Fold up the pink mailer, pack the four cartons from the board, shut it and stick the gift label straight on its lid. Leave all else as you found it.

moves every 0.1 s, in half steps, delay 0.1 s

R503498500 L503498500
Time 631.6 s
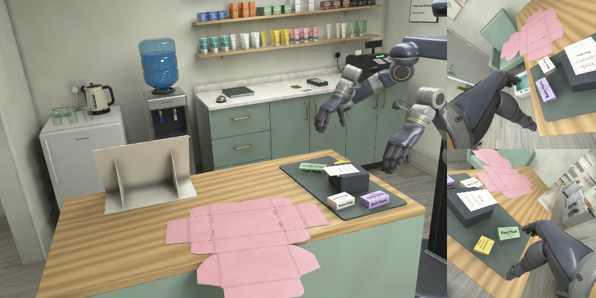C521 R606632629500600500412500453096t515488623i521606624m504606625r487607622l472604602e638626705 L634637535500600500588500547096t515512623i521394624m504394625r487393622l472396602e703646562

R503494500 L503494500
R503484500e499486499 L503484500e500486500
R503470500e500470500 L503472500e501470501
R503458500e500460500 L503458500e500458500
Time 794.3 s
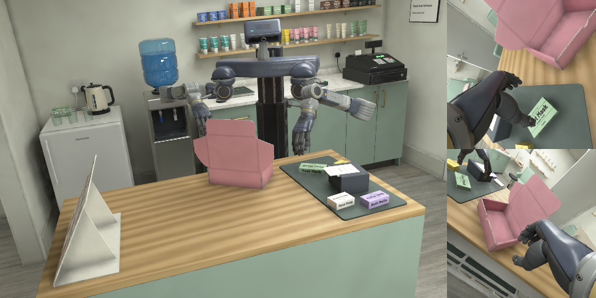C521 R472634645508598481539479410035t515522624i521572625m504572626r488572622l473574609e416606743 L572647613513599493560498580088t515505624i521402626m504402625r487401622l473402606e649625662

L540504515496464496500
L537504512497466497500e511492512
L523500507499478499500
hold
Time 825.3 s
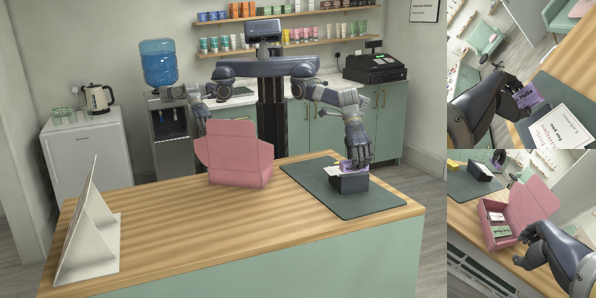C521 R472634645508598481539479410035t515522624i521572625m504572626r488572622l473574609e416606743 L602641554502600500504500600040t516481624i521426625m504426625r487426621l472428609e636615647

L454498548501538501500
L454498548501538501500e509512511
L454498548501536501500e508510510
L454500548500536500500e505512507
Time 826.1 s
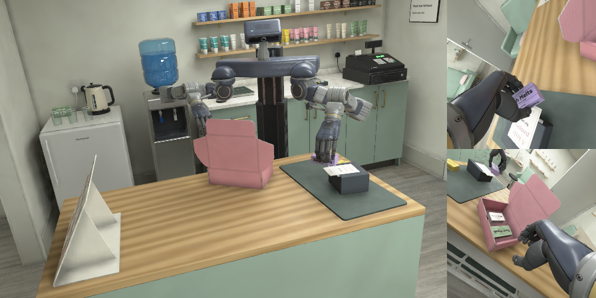C521 R472634645508598481539479410035t515522624i521572625m504572626r488572622l473574609e416606743 L581641574502600499558500582040t516481624i521426625m504426625r487426621l472428609e640622651

L453498546500538500500
L453498546501538501500
L453500543501536501500
L448500542500536500500e482502487
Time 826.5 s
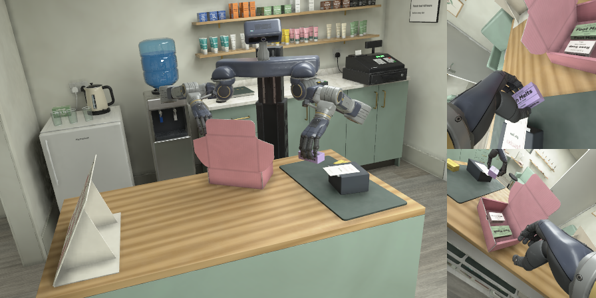C521 R472634645508598481539479410035t515522624i521572625m504572626r488572622l473574609e416606743 L571641584501600498578500562040t515481624i521426625m504426625r487426621l472428609e638624651

L444500541500538500500e481494483
L430500545500536500500
L413502548500536500500
L405502546500536500500
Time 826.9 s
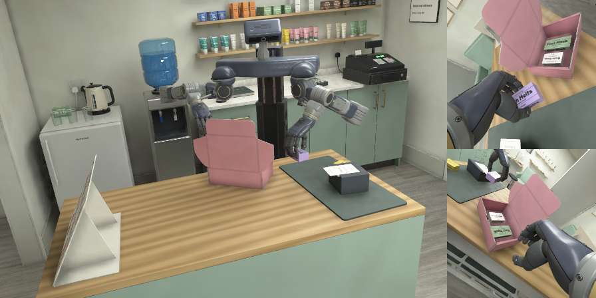C521 R472634645508598481539479410035t515522624i521572625m504572626r488572622l473574609e416606743 L558642593501600498593500538040t515481624i521426625m504426625r487426621l472428609e634625647

L404504543501534501500e443494465
L403504542501534501500e439492466
L402504540500534500500e430492467
L403504539500534500500e425494470
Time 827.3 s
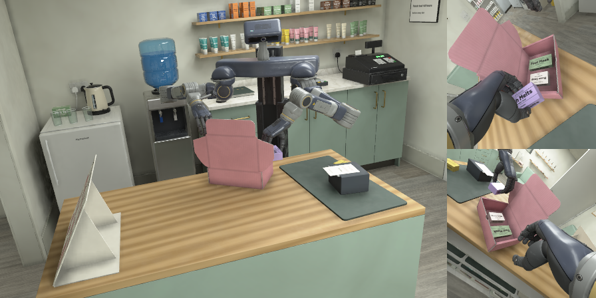C521 R472634645508598481539479410035t515522624i521572625m504572626r488572622l473574609e416606743 L536643602500600499599500511040t515481624i521426625m504426625r487426621l472428609e622624640

L403504539499536501500e419492473
L404502540499536501500e415490477
L404504540499534501500e411488482
L404504540500534500500e406486488
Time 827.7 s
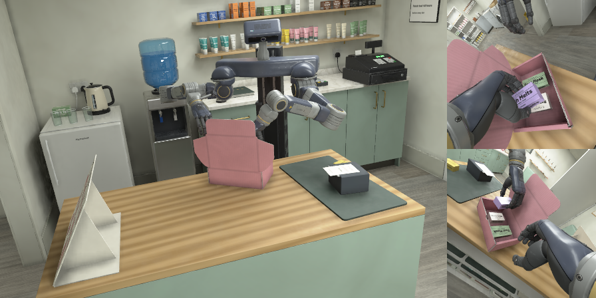C521 R472634645508598481539479410035t515522624i521572625m504572626r488572622l473574609e416606743 L514644610500600498599500484040t515481624i521426625m504426625r487426621l472428609e604622633

L410504537500532500500e408486495
L446500524500520503500
L485498508
hold
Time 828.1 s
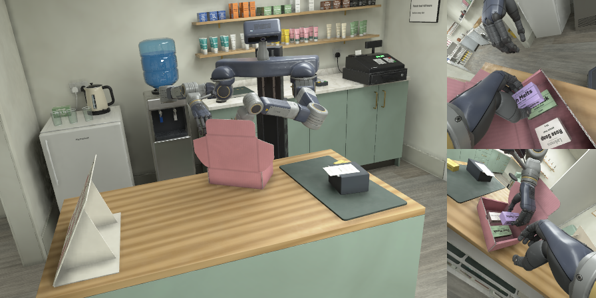C521 R472634645508598481539479410035t515522624i521572625m504572626r488572622l473574609e416606743 L495645617500600499593500463040t515481624i521426625m504426625r487426621l472428609e586619632

hold
hold
hold
hold
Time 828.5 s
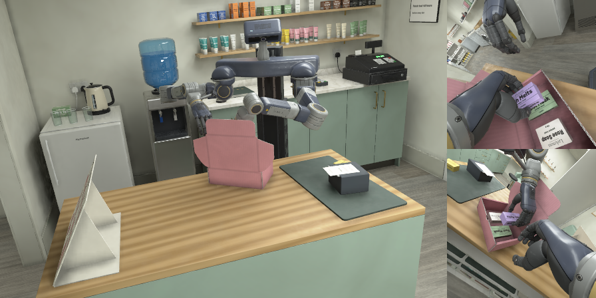C521 R472634645508598481539479411035t515522624i521572625m504572626r488572622l473574609e416606743 L496645617499600499593501463040t515481624i521426625m504426625r487426621l472428609e587619632

L504500501
hold
hold
L501498501
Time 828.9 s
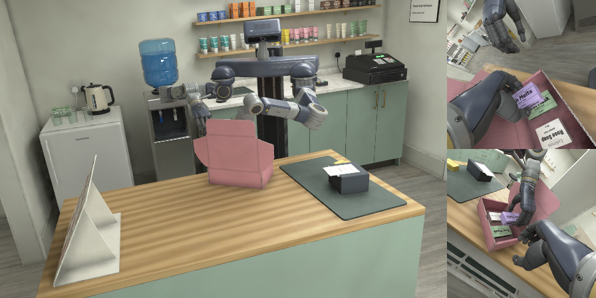C521 R472634645508598481539479410035t515522624i521572625m504572626r488572622l473574609e416606743 L496645617499600499593501463040t515481624i521426625m504426625r487426621l472428609e587620632

hold
L501516501
L504548501
L504570501499502499500t501483497m501505499r501502500l499501500
L503570500e503532508
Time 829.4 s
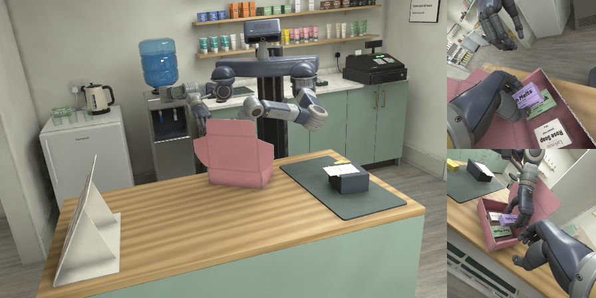C521 R472634646508598481539479411035t515522624i521572625m504572626r488572622l473574609e416606743 L496651617499600498593500463040t515481624i521426625m504426625r487426621l472428609e587623632

L501560501e505526507
L503544503
L503528503t500491499i500505499m500502499r500501500l501500500
Lt499500500i499500500m499500500r499500500l501500500
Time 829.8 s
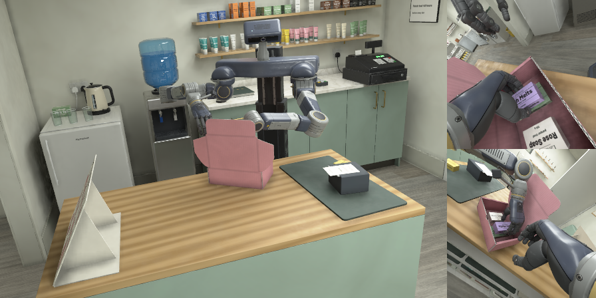C521 R472634645508598481539479411035t515522624i521572625m504572626r488572622l473574609e416606743 L496664617500600498592500462040t515481624i521426625m504426625r488426622l471429609e588629634

Lt500501500i500498500m500498500r500498500l500498500
Lt500502500i500497500m500497500r500497500l500497500
Lt500503500i500496500m501496500r500496500l499495500
Lt500506500i500495500m500495500r500494500l499491500
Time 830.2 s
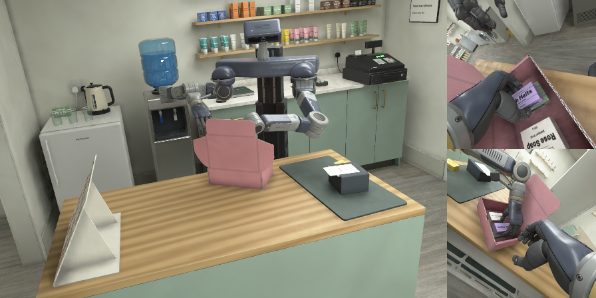C521 R472634646508598481539479410035t515522624i521572625m504572626r488572622l473574609e416606743 L496665617499600498592500462044t515483624i520424625m504424625r488424622l472427609e588630634

Lt500504500l501492500
Ll501494500
Li501499500l501496500
Ll500498500
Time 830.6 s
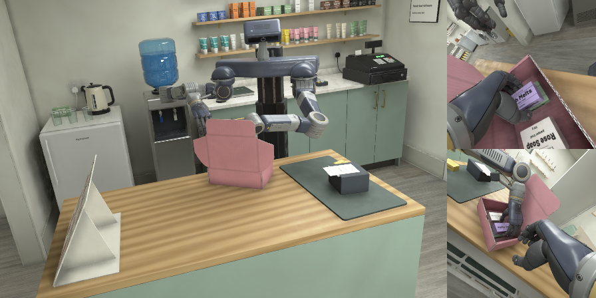C521 R472634645508598481539479410035t515522624i521572625m504572626r488572622l473574609e416606743 L496666617500600498592500462053t515488624i520419625m504419625r488419622l472418609e588630634

hold
hold
L501468501
L501436501
L506412503e495454488
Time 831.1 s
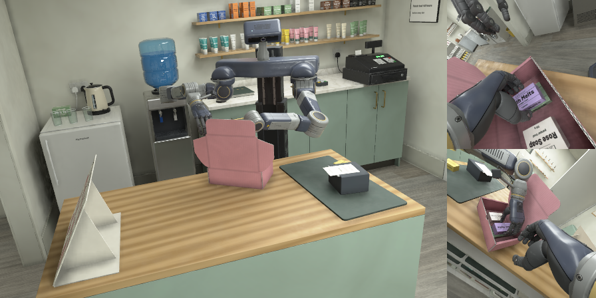C521 R472634645508598481539479410035t515522624i521572625m504572626r488572622l473574609e416606743 L496661616499600498593500462054t515488624i521419625m504419625r488419622l472416609e588629634

L514406502500498500500t500504500i500496500m500495500r500495500l500496500e505450488
L548428500500490500500t500512500i500487500m500487500r500487500l501492499e538472494
L582460499497480500500t500513500i500487500m500487500r500487500l501492498e577498502
L602486498497474500500m500491500l501494498e597516512
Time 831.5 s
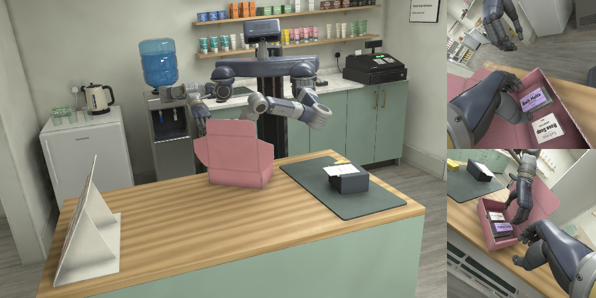C521 R472634646508598481539479411035t515522624i521572625m504572626r488572622l473574609e416606743 L503644617500600497594499467069t515495625i521411626m504411625r488410622l472410609e592620632

L607500497497474500500l500496498e597520521
L607504497496474499500l499495498e595522529
L605504497496474499500e591520536
L603504499496474499500e586520542
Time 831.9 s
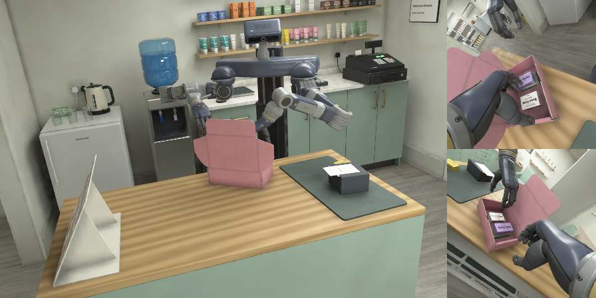C521 R472634645508598481539479411035t515522624i521572625m504572626r488572622l473574609e416606743 L526644616500600494599499487081t515502624i521405625m504405625r488405622l473407608e614625637

L605504500497476497500e585520549
L605504497496476499500e575522554
L605504497497474500500e570520560
L605504497499474499500e564520563
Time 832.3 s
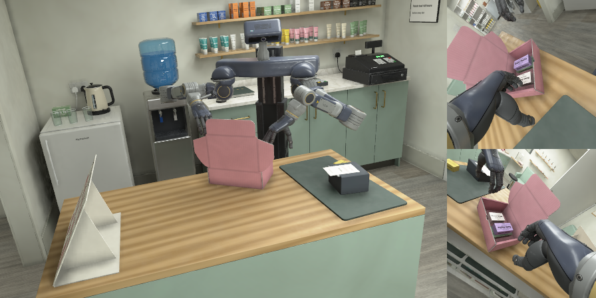C521 R472634645508598481539479411035t515522624i521572625m504572626r488572622l473574609e416606743 L549645615502600491600499507081t515502624i521405625m504405625r488405622l473406607e632629648

L605504497497474497500e559518566
L605504497496474499500e555516571
L603504499496474499500
L603502499496476499500
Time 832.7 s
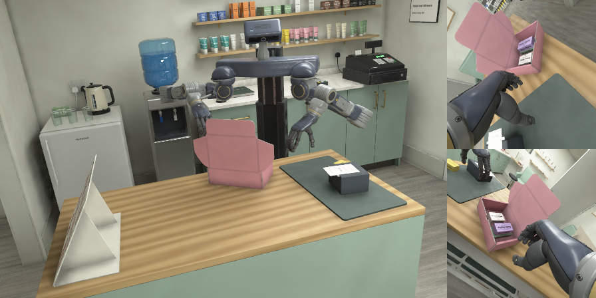C521 R472634645508598481539479411035t515522624i521572625m504572626r488572622l473574609e416606743 L573646614504599489596499527081t515502624i521405625m504405625r488405622l473406607e646634664

L603504499496476499500
L605504497497474497500e526512567
L603504496496474499500e522508565
L605504497496474499500
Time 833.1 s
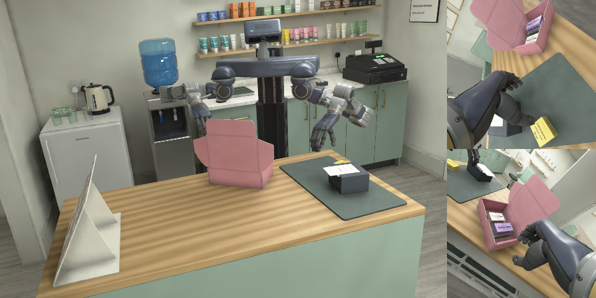C521 R472634645508598481539479410035t515522624i521572625m504572626r488572622l473574609e416606743 L596647614507599487589499545081t515502624i521405625m504405625r488405622l473406607e653638680

L596504498496476499500
L558502501499486499500
L520498502
L500498500
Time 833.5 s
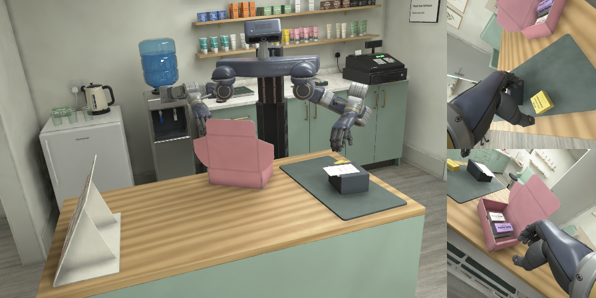C521 R472634645508598481539479411035t515522624i521572625m504572626r488572622l473574609e416606743 L612648613509599486582501557081t515502624i521405625m504405625r488405622l473406607e655641691

hold
hold
hold
L499498504
hold
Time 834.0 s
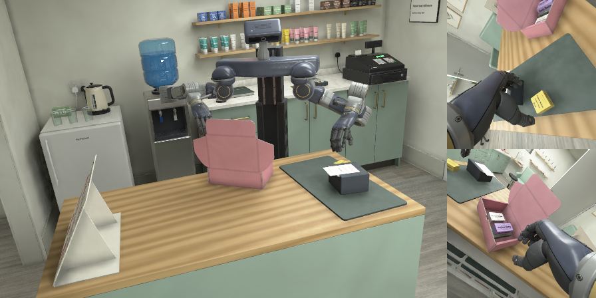C521 R472634645508598481539479410035t515522624i521572625m504572626r488572622l473574609e416606743 L612648613510599486582500557081t515502624i521405625m504405625r488405622l473406607e655641691

hold
hold
L499526504500498500500t500498500i500501500m500501500r500503500l499500500
L497552506t500493501i500504501m500502501r500504500l499501501
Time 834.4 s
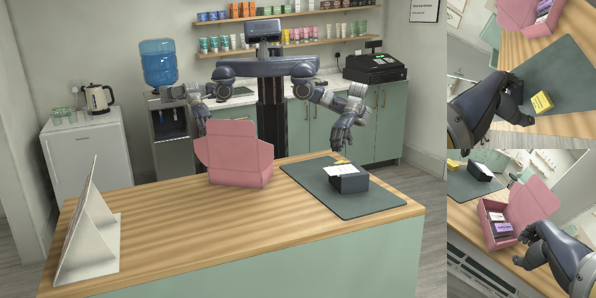C521 R472634645508598481539479410035t515522624i521572625m504572626r488572622l473574609e416606743 L612649613510598486582500557081t515502624i521405625m504405625r488405622l473406607e655641691

L499556504t500499500i500501500m500501500r500503500e486534525
L500548503t500495500i500503500m500502500r500503500l500501500e487526523
L500544503t500500499i500501500m500503500e485526519
L499542501t500499500i499500500m500501500r500503500l500502501e485524516
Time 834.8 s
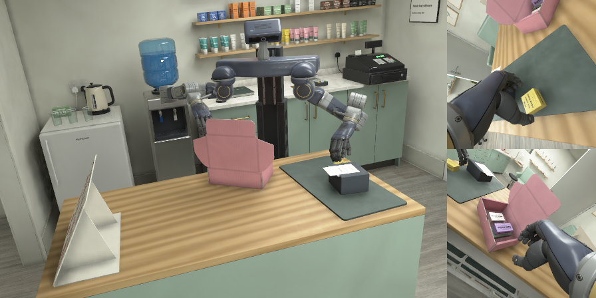C521 R472634645508598481539479410035t515522624i521572625m504572626r488572622l473574609e416606743 L612661614510599486582500558074t515497625i521409626m504407625r488409622l472408608e652648695

L499540501t500493500i500504500m500504500
L500536503t500499500i500499500m500501500
L500522503t500493500i500502500m500502500
Lt500502500i500501500m500501500
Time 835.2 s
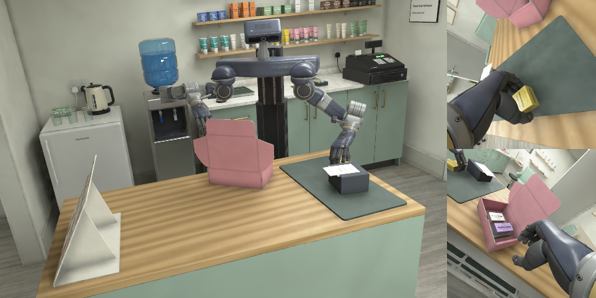C521 R472634645508598481539479410035t515522624i521572625m504572626r488572622l473574609e416606743 L612669614510599486582500558068t515493625i521410626m504410625r488411622l472409609e648653699

L501500501t500495500m500502500
Lt500498500m500503500r500503500l500503500
Lt500490500i500509500m500511500r500511500l500511500
Lt500491500i500510500m500512500r500512500l500512500
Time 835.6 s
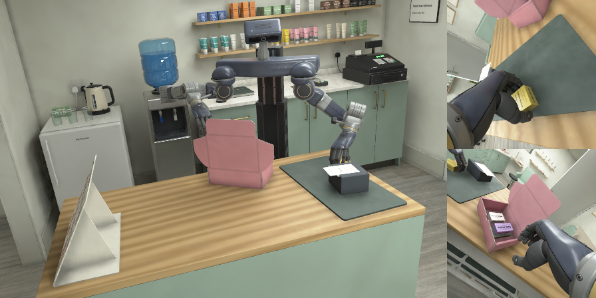C521 R472634645508598481539479410035t515522624i521572625m504572626r488572622l473574609e416606743 L612670614510599486582500558063t515490625i521412626m504413625r488413622l472412609e648653699

Lt500497500i500510500m500510500r500506500l500504500
Lt500504500m500501500r500504500l500503500
Lt500499500i500501500m500501500r500501500l500504500
Lt500490498i500502499m500501499r500501500
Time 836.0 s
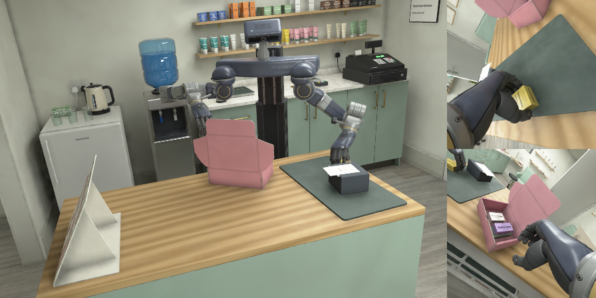C521 R472634645508598481539479410035t515522624i521572625m504572626r488572622l473574609e416606743 L612670614510599486582500558051t515488625i521422626m504422626r488422622l472421609e648653699

Lt501483498i500507499m500504499r500502499l500502500
Lt501483498i500509499m500505499r500503499
Lt500484498i500511499m500507499l500502500
Lt500483497i500511498m500508498
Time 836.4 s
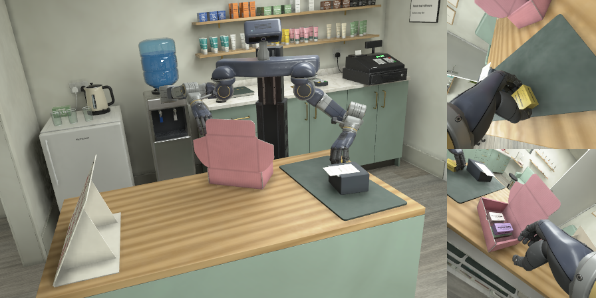C521 R472634645508598481539479410035t515522624i521572625m504572626r488572622l473574609e416606743 L612670614510599486582500558047t516484625i521422626m504422625r488423621l472424609e648653699

Lm500507499
hold
L500492503
L500456503
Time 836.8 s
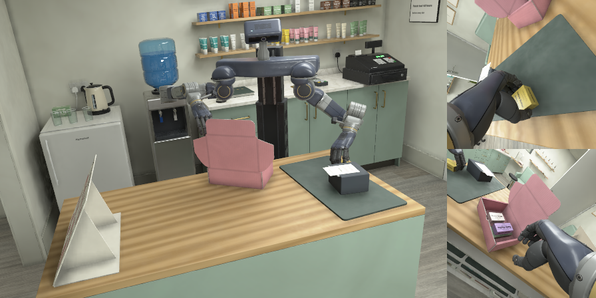C521 R472634645508598481539479410035t515522624i521572625m504572626r488572622l473574609e416606743 L612670614510599486582500558047t516485624i521423625m504423625r488423621l472426609e648653699

L499416501
L499400501e536440460
L494402503e533436460
L470420503500508500500e519448455
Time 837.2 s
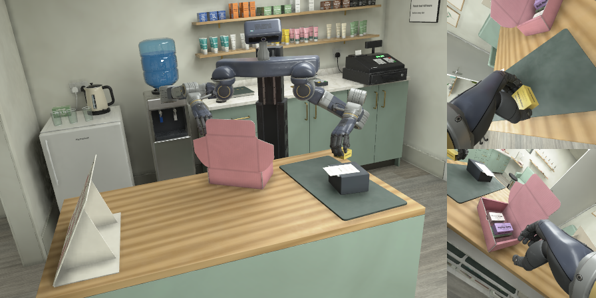C521 R472634645508598481539479410035t515522624i521572625m504572626r488572622l473574609e416606743 L612652614510598486582500558047t516485624i521423625m504423625r488423621l472426609e653645694

L442444499500518500500e506460446
L419472497500524500500e494476441
L406494496500528500500e484488440
L402502498500530500500e478490437
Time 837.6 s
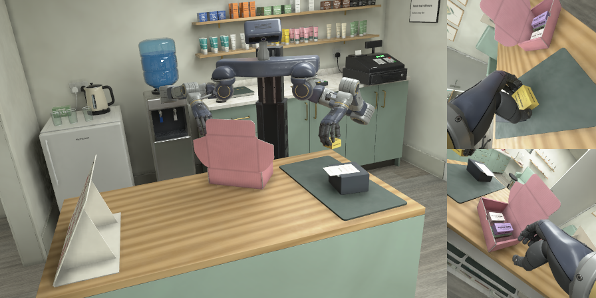C521 R472634645508598481539479410035t515522624i521572625m504572626r488572622l473574609e416606743 L597642613508598485589500545047t516485624i521423625m504423625r488423621l472426609e655636682

L401504499499530501500e471492436
L401502499499530501500t499482497e465492434
L402502498500530500500e461488433
L402504498500530500500e456488433
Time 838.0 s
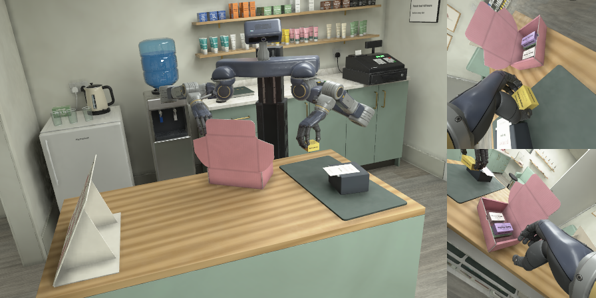C521 R472634645508598481539479410035t515522624i521572625m504572626r488572622l473574609e416606743 L575643612504598483597500523047t516485624i521423625m504423625r487423621l472426609e649634668

L402502498499530501500e450488436
L402502498499530501500e446486438
L402502498499530501500
L402502498500530500500
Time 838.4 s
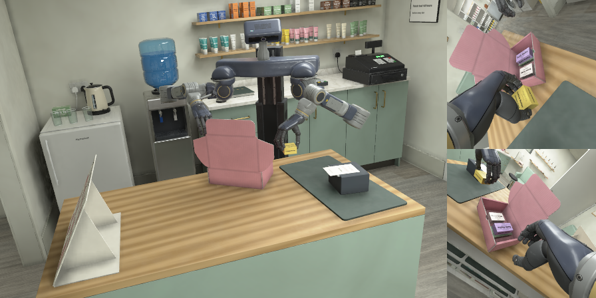C521 R472634645508598481539479410035t515522624i521572625m504572626r488572622l473574609e416606743 L553644611500598483600500500047t515485624i521423625m504423625r487423621l472426609e638630653

L402502498500530500500
L402502498499530501500
L402502498499530501500e420482457
L404502496499528501500e416480462
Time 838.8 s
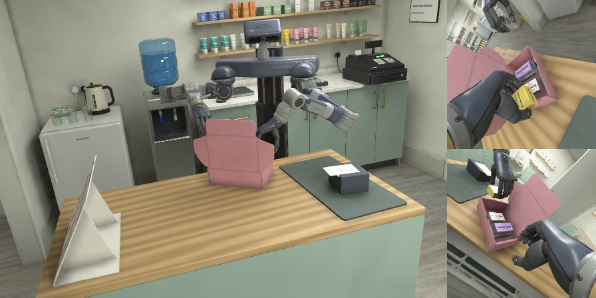C521 R472634645508598481539479410035t515522624i521572625m504572626r488572622l473574609e416606743 L531645610497599483597499477047t515485624i521423625m504423625r487423621l472426609e622627641

L411502497499526501500e419482470
L446500500499518501500
L485498502
hold
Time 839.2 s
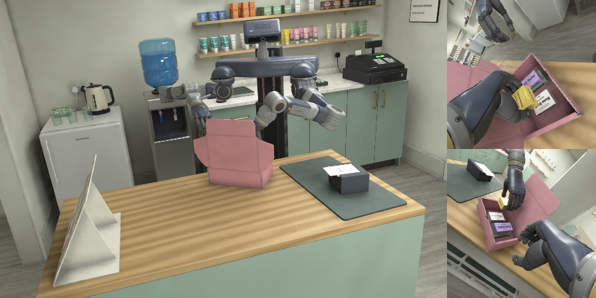C521 R472634645508598481539479410035t515522624i521572625m504572626r488572622l473574609e416606743 L515645609494598484592499462047t515485624i521423625m504423625r487423621l472426609e606623634

hold
hold
hold
hold
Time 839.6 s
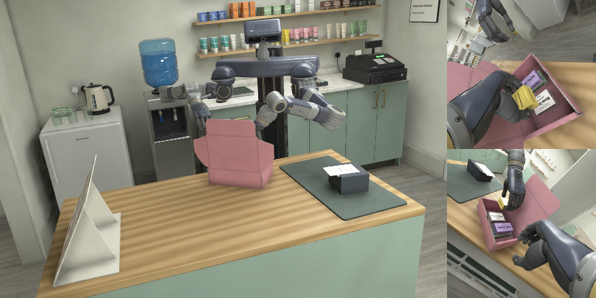C521 R472634645508598481539479410035t515522624i521572625m504572626r488572622l473574609e416606743 L515645609493598483592500462047t515485624i521423625m504423625r487423621l472426609e606623634

L503500500
hold
hold
hold
L503530503
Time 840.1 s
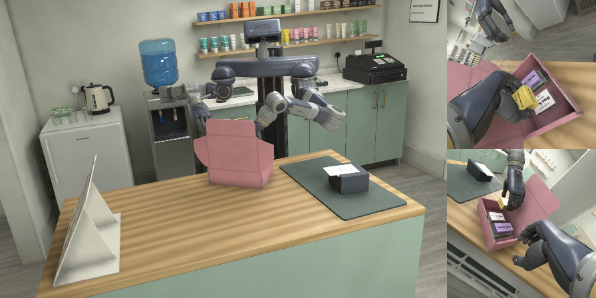C521 R472634645508598481539479410035t515522624i521572625m504572626r488572622l473574609e416606743 L516645609493598483592500462047t515485624i521423625m504423625r487423621l472426609e606623634

L503562503
L501570501
L501560501500498500500e508530512
L503548503e506520508
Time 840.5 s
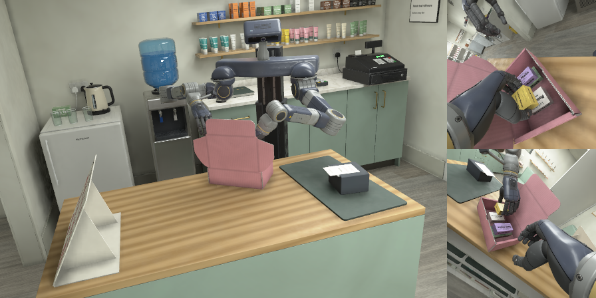C521 R472634645508598481539479410035t515522624i521572625m504572626r488572622l473574609e416606743 L516656609493598483592500462047t515485624i521423625m504423625r487423621l472426609e607630636

L503534503t500486498i499507499m501505499
L500518503t500495500i500502500m500502500r500501500
Lt500501500i500499500m500499500r500499500l500499500
Lt500502500i500498500m500498500r500497500l500497500
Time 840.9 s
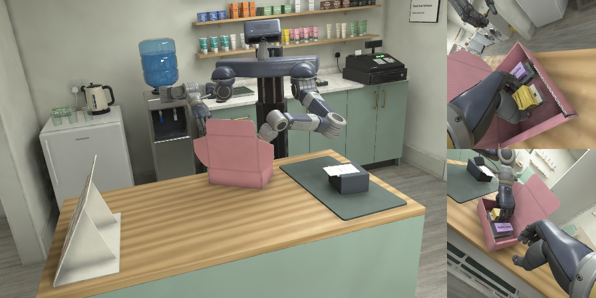C521 R472634645508598481539479411035t515522624i521572625m504572626r488572622l473574609e416606743 L516664609494598483593500463048t515486624i521423625m504423625r487423621l472426609e608634638

Lt500503500i500496500m500496500r500496500l500496500
Lt500504500i500496500m500495500r500495500l500495500
Lt500504500i500495500m500494500r500494500l501492500
Lt500502500m500496500
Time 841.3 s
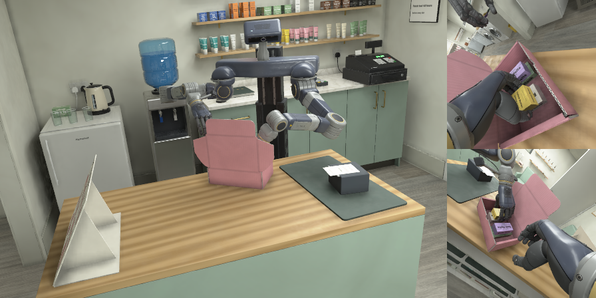C521 R472634645508598481539479410035t515522624i521572625m504572626r488572622l473574609e416606743 L516665609494598484593500463055t515489625i521419625m504419625r487419621l472422609e608634638

hold
Ll500497500
Ll499497500
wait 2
R512470484496514499500 L504472501
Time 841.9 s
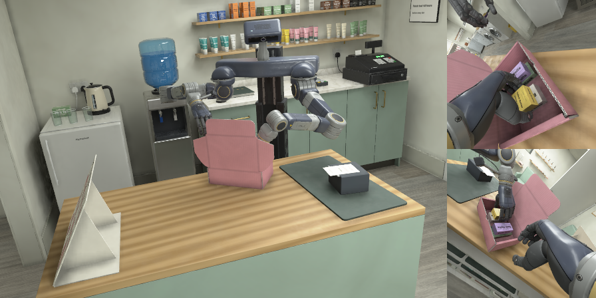C521 R472634645508598481539479410035t515522624i521572625m504572626r488572622l473574609e416606743 L515664609494598484593500463060t515491625i521416625m504415625r487415621l472413609e608634638

R524440465492528500500 L511448502500502500500t500496500i500505500m500504500r500504500l500504500
R529430459490532499500 L539448508497508503500t500489500i500510500m500511500r500511500l500511500
R529430459489532498500e508460432 L570460512493512505500t500490499i500505500m500503499r500506500l500506500e550496513
R529430459489532498500e511492413 L584472514493514505500t500499500i500502500m500502500r500502500l500501500e563502522
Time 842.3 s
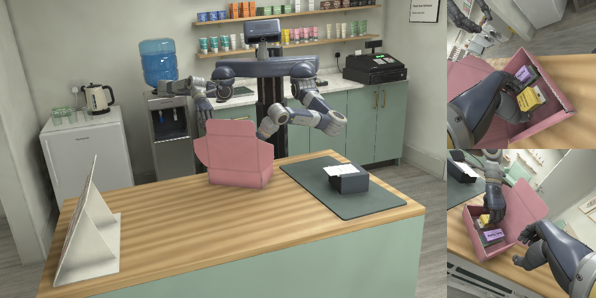C521 R475624639505597475524474406035t515522624i521572625m504572626r488572622l473574609e417596736 L519656610493598483592500460052t515487625i521420625m504420626r487419621l472418609e610631637

R529432459490534499500e519502398 L581484514492514503500t500497500i500505500m500505500r500505500l500505500e557506527
R526436456490534499500e527496395 L551502509496510502500i500505500m500505500r500505500l500504500
R526438451490532499500e537478402 L520518505t500496500i500505500m500505500l500504500
R524444441494530500500e549478398 L503532503t500496500i500504500m500505500r500505500l500504500
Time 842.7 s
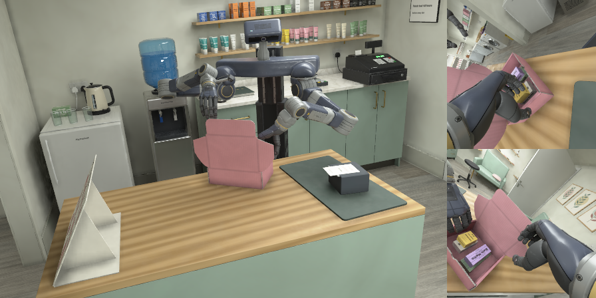C521 R481609629499594467500467406035t515522624i521572625m504572626r488572622l473574609e421594715 L534653612488597478588500452040t515482624i521427625m504426625r487426621l472424609e622633643

R525450434501530499500e560468401 L501536501t500496500i500504500m500505500l500505500
R526460424507528498500e571452413 L501536501t500496500i500504500m500505500r500505500
R525466415510524498500e578450422 L501532501t500495500i500505500m500505500r500505500l500505500
R524470411513524498500 L500520503t500495500i500504500m500505500r500505500l500505500
